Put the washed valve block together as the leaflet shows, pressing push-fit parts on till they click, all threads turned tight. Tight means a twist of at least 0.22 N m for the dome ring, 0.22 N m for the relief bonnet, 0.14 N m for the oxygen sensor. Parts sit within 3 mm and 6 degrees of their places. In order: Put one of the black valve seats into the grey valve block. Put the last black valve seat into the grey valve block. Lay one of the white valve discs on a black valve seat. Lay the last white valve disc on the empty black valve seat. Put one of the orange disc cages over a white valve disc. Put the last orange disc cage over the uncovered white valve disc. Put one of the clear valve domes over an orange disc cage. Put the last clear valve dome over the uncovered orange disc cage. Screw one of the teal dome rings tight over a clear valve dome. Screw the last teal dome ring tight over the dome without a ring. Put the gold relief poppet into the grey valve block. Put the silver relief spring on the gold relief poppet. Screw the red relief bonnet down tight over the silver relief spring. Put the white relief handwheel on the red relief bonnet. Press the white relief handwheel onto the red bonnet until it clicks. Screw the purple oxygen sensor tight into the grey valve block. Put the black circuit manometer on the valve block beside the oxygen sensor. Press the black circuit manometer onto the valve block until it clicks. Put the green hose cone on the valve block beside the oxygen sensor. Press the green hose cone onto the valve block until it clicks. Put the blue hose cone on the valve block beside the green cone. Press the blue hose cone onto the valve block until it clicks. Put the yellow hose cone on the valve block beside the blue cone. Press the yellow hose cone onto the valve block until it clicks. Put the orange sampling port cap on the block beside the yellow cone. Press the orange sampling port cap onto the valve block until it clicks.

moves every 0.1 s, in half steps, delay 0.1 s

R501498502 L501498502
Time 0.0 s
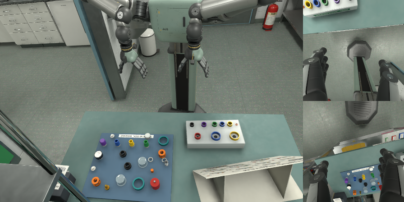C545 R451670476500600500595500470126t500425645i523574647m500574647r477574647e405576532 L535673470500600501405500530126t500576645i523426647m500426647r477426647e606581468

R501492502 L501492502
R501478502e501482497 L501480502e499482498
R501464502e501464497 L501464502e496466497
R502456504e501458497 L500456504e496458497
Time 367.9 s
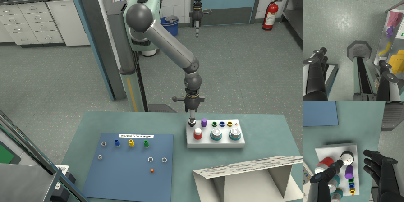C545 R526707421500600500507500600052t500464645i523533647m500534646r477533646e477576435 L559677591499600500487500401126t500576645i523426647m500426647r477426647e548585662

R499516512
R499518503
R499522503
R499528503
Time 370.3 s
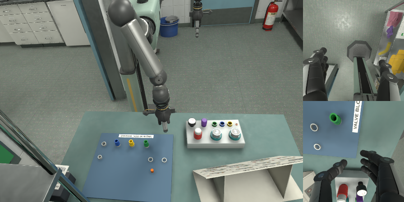C545 R486710405500600500491500600033t500474644i523525646m500525646r477526646e461572439 L559677591499600500487500401126t500576645i523426647m500426647r477426647e548585662

R397514456500488500500
R417514464500490500500
R434516474498494501500
R457518483498496501500
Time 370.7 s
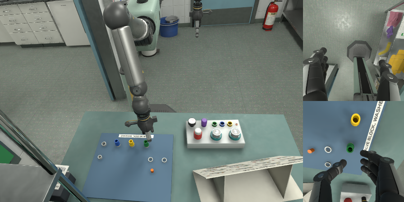C545 R465713396500600500483500598034t500473645i523525646m500525646r477526647e456574437 L559677591499600500487500401126t500576645i523426647m500426647r477426647e548585662

R479518492
R493514499
hold
hold
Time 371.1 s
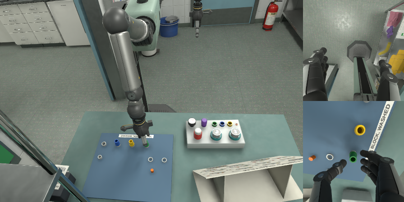C545 R461717394500600500481500598034t500473645i523525646m500525646r477526647e455577435 L559677591499600500487500401126t500576645i523426647m500426647r477426647e548585662

R499498503
hold
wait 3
R501508502
R503518501
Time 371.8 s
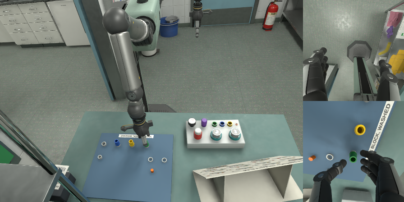C545 R461717394500600500481500598034t500473645i523525646m500525646r477526647e455578435 L559677591499600500487500401126t500576645i523426647m500426647r477426647e548585662

R503524501
R500526500
R499522503
R499514503
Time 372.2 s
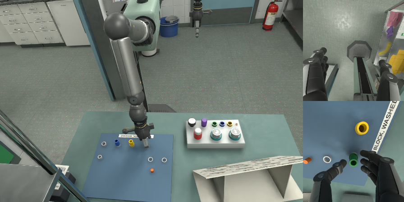C545 R462723394500600500481500598034t500473645i523525646m500525646r477526647e455582432 L559677591499600500487500401126t500576645i523426647m500426647r477426647e548585662

hold
R497500504
Rt500501500m500499500r500498499
Rt500505500i500496500m500496500r500494499
R498498501t500508500i500492500m500492500r500491500
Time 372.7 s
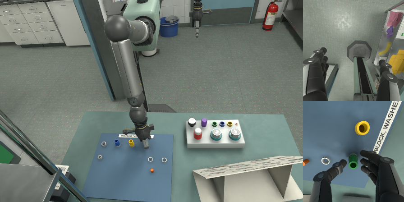C545 R462724394500600500481500598034t500473645i523525646m500525646r477525647e455583431 L559677591499600500487500401126t500576645i523426647m500426647r477426647e548585662

Rt500504500i500497500m500497500r500497500
Rt500503499i500499500m500499500r500499500
Rt500501500i500500501m500499500r500499500
Rt500504500i500496500m500496500r500496500
hold
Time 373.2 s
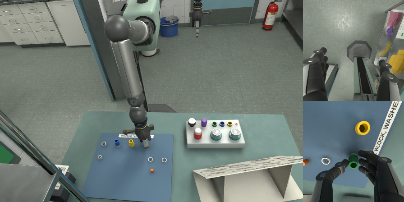C545 R462724394500600500481500598023t500479644i523521646m500520646r477520646e455583431 L559677591499600500487500401126t500576645i523426647m500426647r477426647e548585662

Ri500495500m500496500r500496500
Ri500499500m500499500r500500499
Rt500504498i500499499m500498499r500499499
Rt500507497i500498498m500497498r500498499
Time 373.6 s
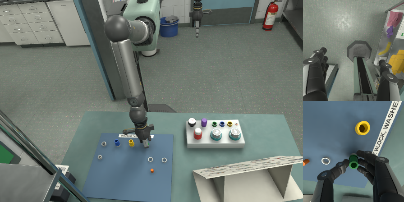C545 R462724394500600500481500598019t500481645i523516647m500518647r477516646e455583431 L559677591499600500487500401126t500576645i523426647m500426647r477426647e548585662

Ri500498499
Ri500498500m500494499r500497500
Rt500504499m500493498
Rr500499500
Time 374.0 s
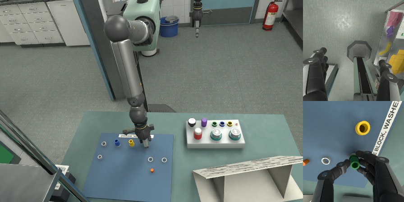C545 R462724394500600500481500598018t500484643i523514645m500519646r477514645e455583431 L559677591499600500487500401126t500576645i523426647m500426647r477426647e548585662

Rt500504499i500499500m500492498
hold
R499494503t500505499
R499488503i500499500r500499500
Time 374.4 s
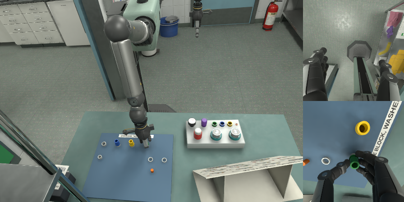C545 R462724394500600500481500598017t500484644i523513645m500519647r477513645e455583431 L559677591499600500487500401126t500576645i523426647m500426647r477426647e548585662

R499482503
R499478503m500492498
R506472504
R518468505
